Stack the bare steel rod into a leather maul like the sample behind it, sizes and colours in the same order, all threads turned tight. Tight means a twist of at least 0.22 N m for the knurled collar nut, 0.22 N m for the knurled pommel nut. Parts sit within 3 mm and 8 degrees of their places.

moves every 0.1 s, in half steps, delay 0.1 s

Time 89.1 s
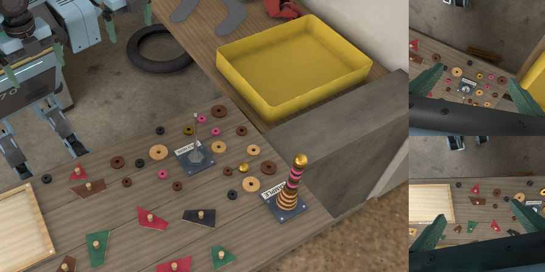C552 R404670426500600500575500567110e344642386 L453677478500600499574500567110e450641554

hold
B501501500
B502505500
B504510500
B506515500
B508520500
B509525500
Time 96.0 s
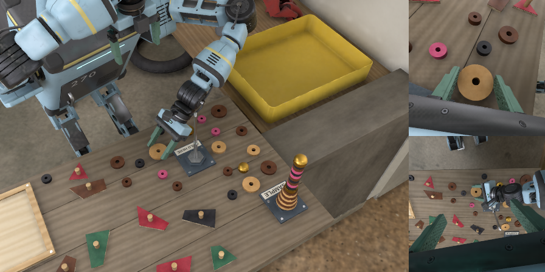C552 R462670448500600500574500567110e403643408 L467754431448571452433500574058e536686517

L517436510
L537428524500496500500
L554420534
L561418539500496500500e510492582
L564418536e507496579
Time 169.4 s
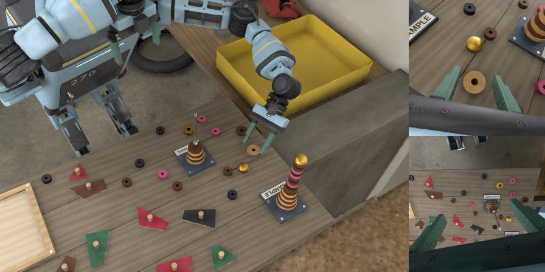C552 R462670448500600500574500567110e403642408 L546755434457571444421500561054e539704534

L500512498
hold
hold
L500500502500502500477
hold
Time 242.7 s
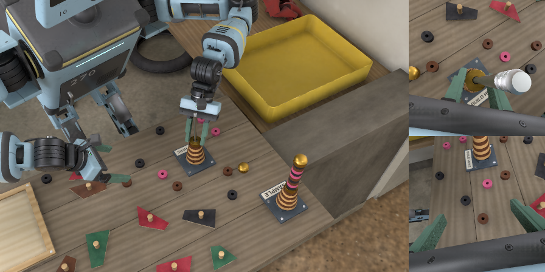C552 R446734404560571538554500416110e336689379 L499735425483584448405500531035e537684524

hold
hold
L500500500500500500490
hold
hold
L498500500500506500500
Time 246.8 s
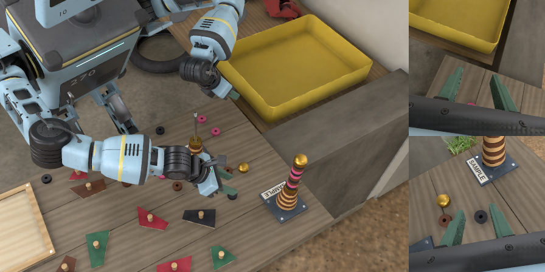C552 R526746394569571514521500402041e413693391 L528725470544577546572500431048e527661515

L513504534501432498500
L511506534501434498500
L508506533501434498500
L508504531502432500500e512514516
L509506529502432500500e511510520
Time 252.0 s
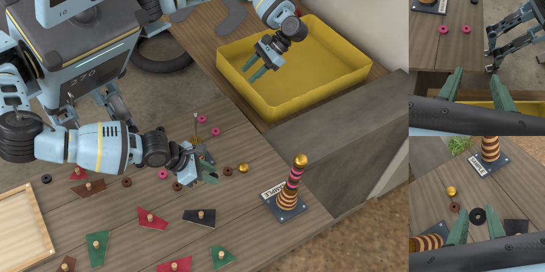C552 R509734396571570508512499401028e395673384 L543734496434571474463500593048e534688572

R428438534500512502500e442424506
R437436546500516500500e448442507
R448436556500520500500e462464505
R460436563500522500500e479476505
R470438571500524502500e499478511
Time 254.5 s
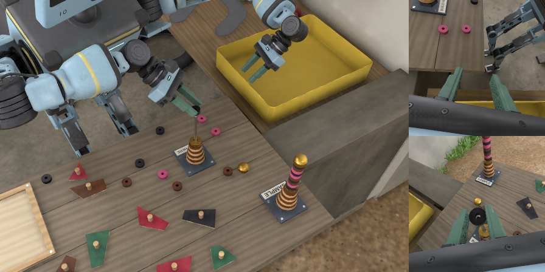C552 R501701425573563476469500405028e400660392 L543734496434571474463500593048e534688572

R500504500
hold
hold
R496506501
R494514501
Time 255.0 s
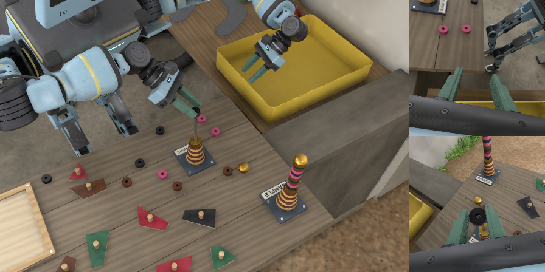C552 R501702425574563476469500405028e400660392 L543734496434571474463500593048e534688572

R494516499506500499500
R498514499510500498500
R500510500496500501500e503494505
R501510504483500506500
R501504504491500504500
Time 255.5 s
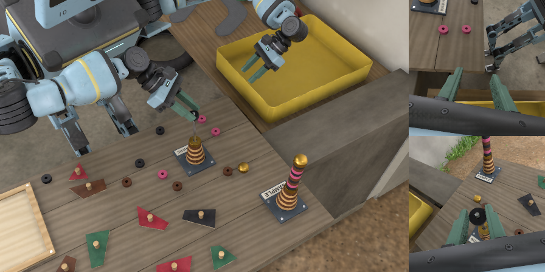C552 R500706425573563475469497405028e401660392 L542734496434571474463500593048e534688572

R500502500504500499500
R497502497508500498500
R498502499
hold
hold
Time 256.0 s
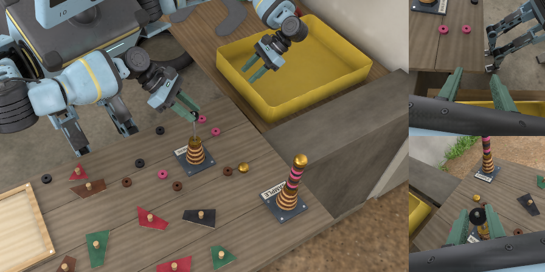C552 R500706425573564476469500405028e400661391 L543734496434571474463500593048e534688572

hold
R504514499504500509500
R508532498506500517500
R506552499504500516500
R502564500e516526496
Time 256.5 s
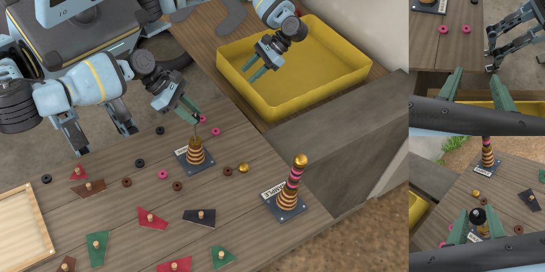C552 R501712425567571478469500405028e403664392 L543734496434571474463500593048e534688572

R500568498500500500500e513532493
R500568500e513534493
R500562500e513534495
R500552500e509526496
R500538500
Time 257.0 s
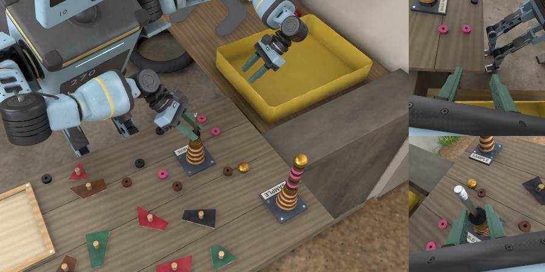C552 R501729425567571478469500405028e406672390 L543734496434571474463500593048e534688572

R500524500
hold
hold
hold
R500502500500500500513
hold
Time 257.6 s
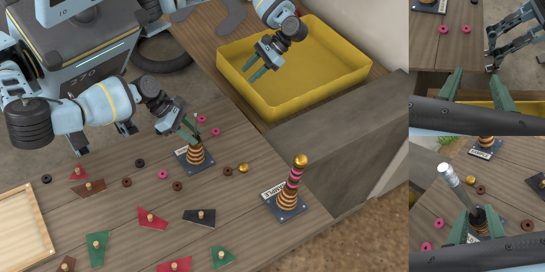C552 R501732425567570478469500405032e407674390 L543734496434571474463500593048e534688572

R500502500
hold
R491494504
R475486508
R464480511
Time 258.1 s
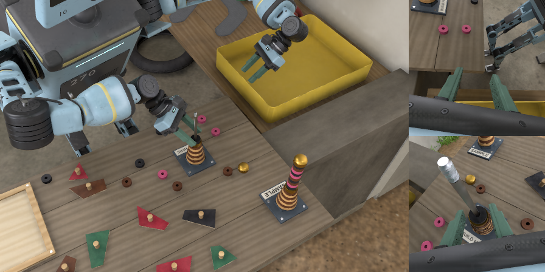C552 R499731426568570478469500405041e406673389 L543734496434571474463500593048e534688572

R460478514500498500500
R468480529500496500500e488478501
R483484547500492502500e507478513
R500488566500488502500e526484522
R515494577500486500500e543494531
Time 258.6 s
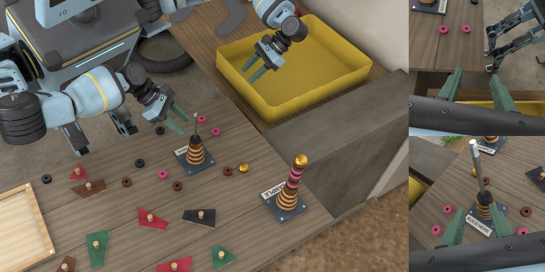C552 R493726436568571482475500403041e405668391 L543733496434571474463500593048e534687572

R529508575500486500500e555506538
R545524565500488500500e559518539
R556540550500492500500e559530537
R565554538500494500500e556540536
R562560526e549548531
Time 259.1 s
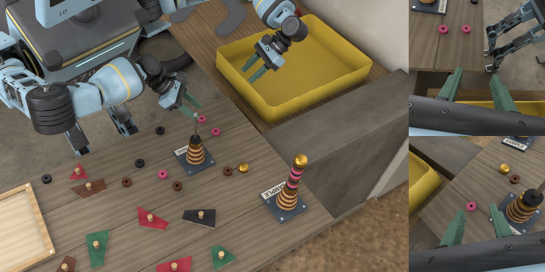C552 R505734452570571488484500401041e421674401 L543733496434571474463500593048e534687572

R552562518500496500500e540546527
R534554512e527540518
R518542506500498498500e515530509
R507526502501498498500e507518502
hold
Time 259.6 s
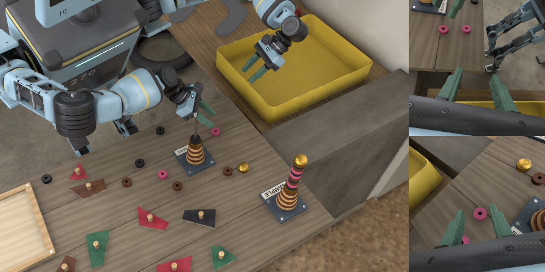C552 R514747455570571490486500401041e427683405 L543734496434571474463500593048e534688572

R500500500500500500500
hold
hold
R514520497
R525540494
R523546494
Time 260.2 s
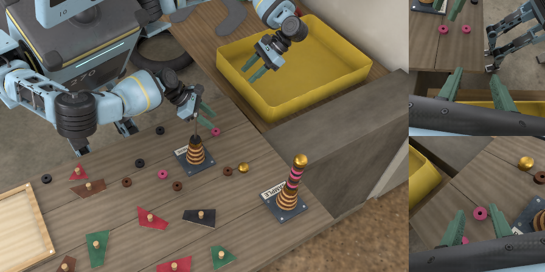C552 R515750454570571490486500401041e429687406 L542733496434571474463500593048e534688572

R514540497
R506528499
R502520500
R500512500
R500506500
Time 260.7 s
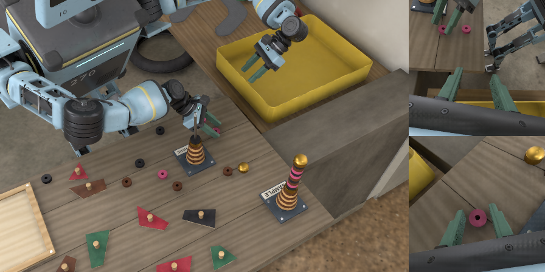C552 R518758453570571490486500401041e430692407 L543734496434571474463500593048e534688572

R500502500
hold
R500500500500500500478
Re500492502
hold
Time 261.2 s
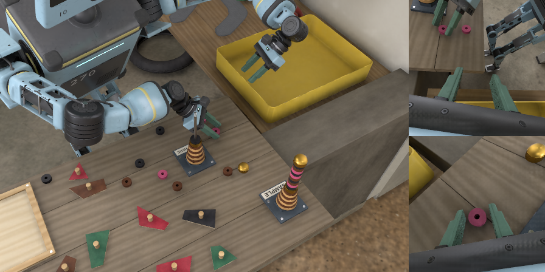C552 R518759453570571490486500401029e430692407 L543734496434571474463500593048e534687572

hold
hold
hold
R500480500
R498460499
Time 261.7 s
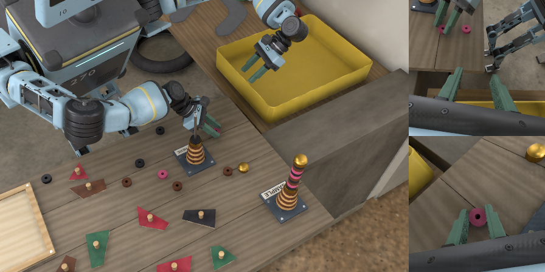C552 R518757453570571490486500401028e430691407 L543734496434571474463500593048e534687572

R491444498500502500500
R482438494e485452489
R466428488500502500500
R450420481500504500500
R441418478500504502500e450442465
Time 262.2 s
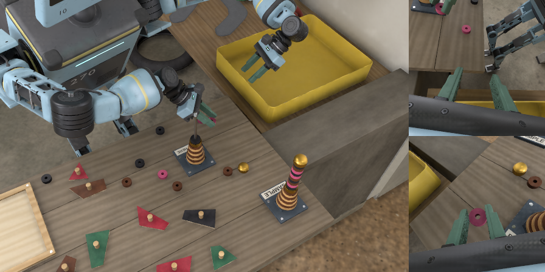C552 R511739451570570489484500401028e424678403 L543734496434571474463500593048e534687572

R440420474500504502500e448438472
R442418467500506500500e441440471
R447418462500508500500e438444472
R456420453500508500500e436452475
R462420446500510500500e432456476
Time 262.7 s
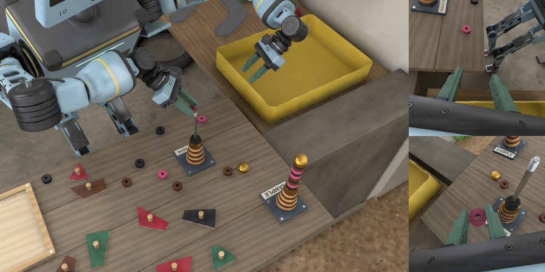C552 R496717442570570485479500402028e407663395 L543734496434571474463500593048e534687572

R469422442500512502500
R480426443499512502500
R495444454498508500500
R508464465500506500500
R517482477
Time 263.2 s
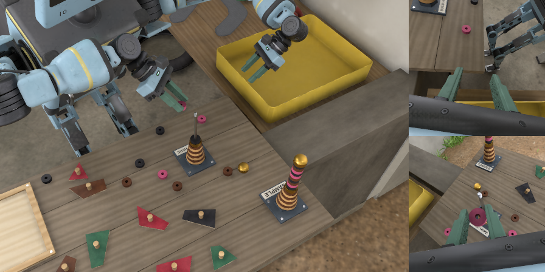C552 R492701429567571479470500404028e396657392 L542734496434571474463500593048e534688572

R517490485500504500500
R511498495
R504500499
hold
hold
R519500495498498492500
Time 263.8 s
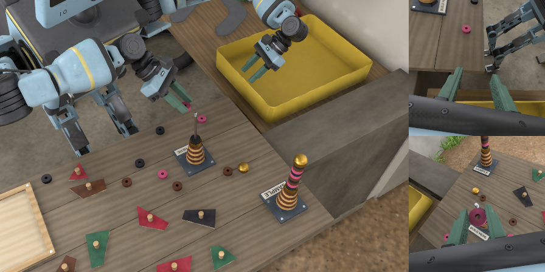C552 R494699427567571478469500405028e397657392 L543734496434571474463500593048e534688572

R537502491496498484500
R535504491497500486500e513506503
R523502492496500491500
R511502495
R502506500500500498500
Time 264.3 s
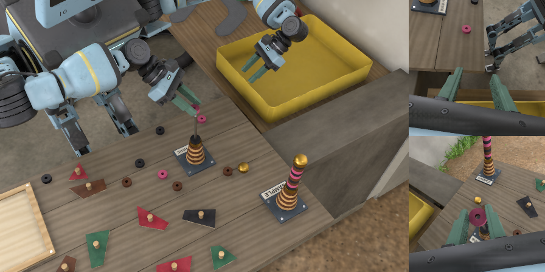C552 R501700425573564476470500405028e400659392 L543734496434571474463500593048e534687572

R500512500
R500516500
R496518501
R492516502502500500500
R494514499508500498500
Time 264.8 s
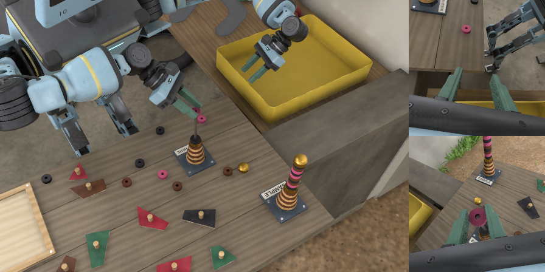C552 R501703425574563476470500405028e400661391 L543734496434571474463500593048e534687572

R498512500510500498500
R500510500496500501500
R500508502481500507500
R501504504489500505500
R500502500504500499500
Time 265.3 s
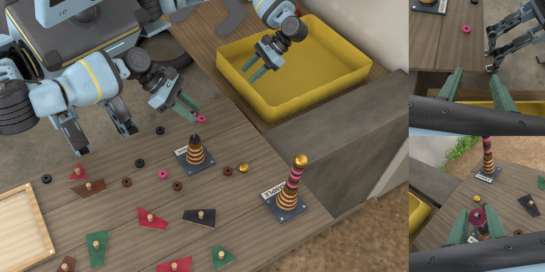C552 R501706426573564474470496405028e401661392 L543734496434571474463500593048e534687572

R500502498507500496500
hold
hold
hold
R503520497505500511500
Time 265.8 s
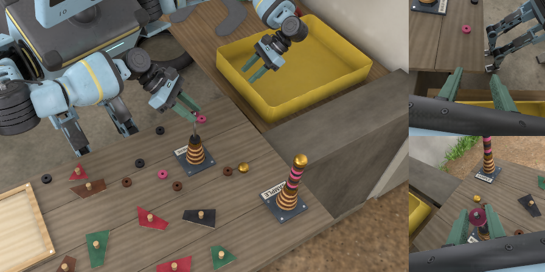C552 R501706425574563476469500405028e401662391 L543734496434571474463500593048e534687572

R505542497507500519500e518508508
R506566499504500516500e519518503
R502578501e517532496
R500576500e517542492
R500566500e513536493
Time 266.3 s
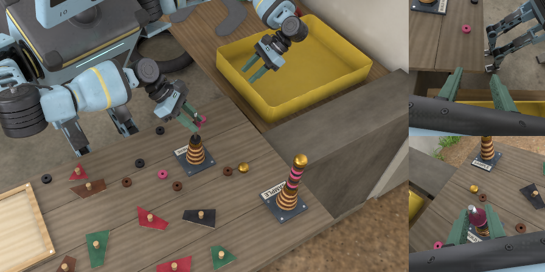C552 R502721425567571478469500405028e405669391 L543734496434571474463500593048e534688572

R500548500e509526496
R498528500e503514497
R498510500e502506500
R500504500e500504498
hold
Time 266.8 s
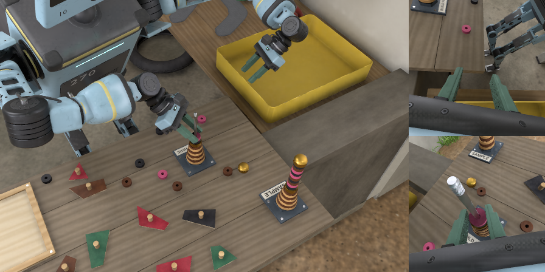C552 R501730425568570478469500405028e407673390 L543734496434571474463500593048e534688572

hold
R500504500500500500513
hold
hold
hold
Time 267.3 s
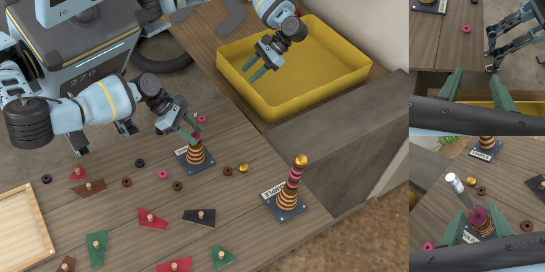C552 R501730425567570478469500405041e407673390 L543734496434571474463500593048e534688572

R490494502
R473486509
R459480510500498500500e473480490
R451480510500496500500e466478488
R440490498500490500500e444486475
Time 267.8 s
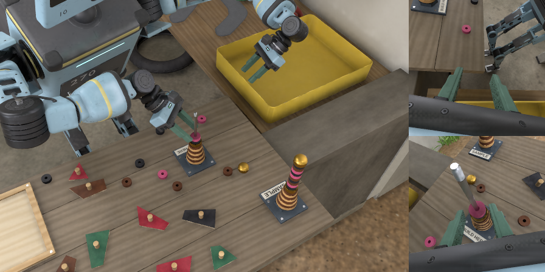C552 R495727427568570479470500405041e402670388 L543733496434571474463500593048e534687572

R423506480500480500500e414502459
R410522462500476502500
R406530453500474502500
R406534451500476500500e366530465
R406534451500480500500
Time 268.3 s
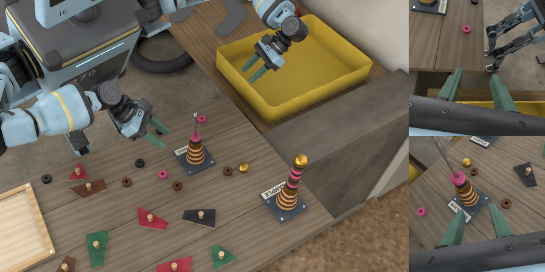C552 R473731419570571492489500401041e372675377 L543734496434571474463500593048e534688572

R407534449500484500500
R409536448500488502500e367532502
R419540454500492502500e390530513
R438542466500494500500e417530514
R459542477500494500500
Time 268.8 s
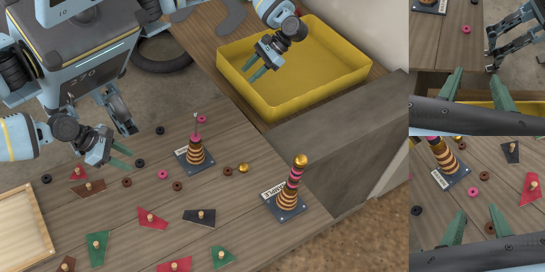C552 R449741407571570501501500400041e340684378 L542733496434571474463500593048e534688572

R478534487
R492524494500498502500
hold
R500502502
hold
